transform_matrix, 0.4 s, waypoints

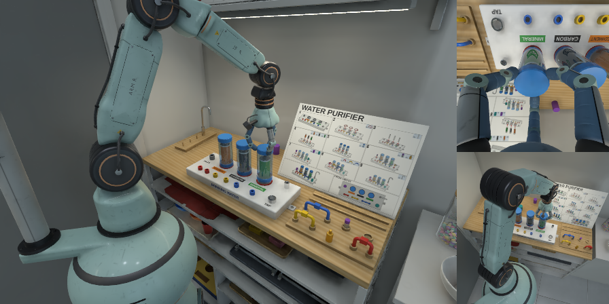R 158 -427 178, 0 -1 -100, 98 19 0, 50, tips 0 -33 146, 26 15 145, -29 21 146. Base. Camera -599 -226 591, 87 -9 -48, -13 -99 -5
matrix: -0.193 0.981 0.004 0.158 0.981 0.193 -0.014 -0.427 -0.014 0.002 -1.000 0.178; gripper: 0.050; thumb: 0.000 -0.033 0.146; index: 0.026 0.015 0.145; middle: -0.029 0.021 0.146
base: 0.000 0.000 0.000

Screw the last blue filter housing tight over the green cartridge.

matrix: -0.181 0.983 0.009 0.157 0.983 0.181 -0.009 -0.426 -0.010 0.008 -1.000 0.189; gripper: 0.036; thumb: 0.000 -0.012 0.138; index: 0.003 0.001 0.133; middle: -0.003 0.002 0.133
